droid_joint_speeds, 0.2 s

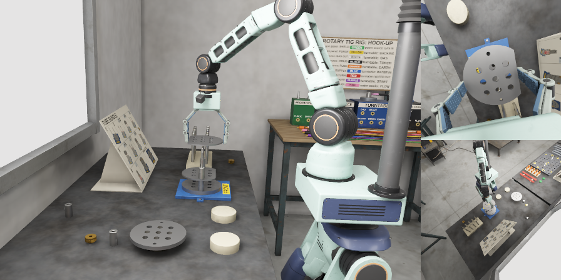R joints 41 21 4 105 -2 55 -125, 398 -281 1044, 0 0 -100, 100 -1 0, 126. Torso joints 398. Base. Camera 372 1029 1360, 1 -97 -23, -100 -2 4

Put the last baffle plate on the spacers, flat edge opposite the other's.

[0.00, 0.02, 0.00, 0.04, 0.00, -0.05, 0.00, 0.16, 0.000, 0.000, 0.000, 0.00]
